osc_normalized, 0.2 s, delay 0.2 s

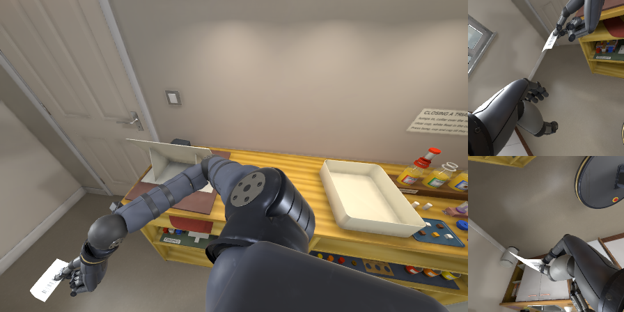R 532 -54 1042, 78 58 -22, -25 -2 -97, 0, tips 15 39 124, 17 49 125, 6 44 65, -10 42 58, -22 41 52. L 434 133 1023, -2 8 -100, -92 38 5, 58, tips 15 -10 124, 21 -83 125, 4 -83 125, -13 -83 122, -28 -86 109. Base. Head -72 40. Camera 75 -80 1552, 24 -73 -64, -95 -31 0

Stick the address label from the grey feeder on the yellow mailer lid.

[0.000, 0.000, 0.000, 0.000, 0.000, 0.000, 0.99, 0.000, 0.000, 0.000, 0.000, 0.000, 0.000, 0.000, 0.000, 0.000, 0.000, 0.000, 0.000, 0.000, 0.000, 0.000, 0.000, 0.000, 0.000, 0.000, 0.000, 0.000, -0.21, 0.000, 0.000, 0.000, 0.000, 0.000, 0.000, 0.000, 0.000, 0.000, 0.000, 0.000, 0.000, 0.000, 0.000, 0.000, -0.067, 0.000, -0.002, 0.000, 0.000]
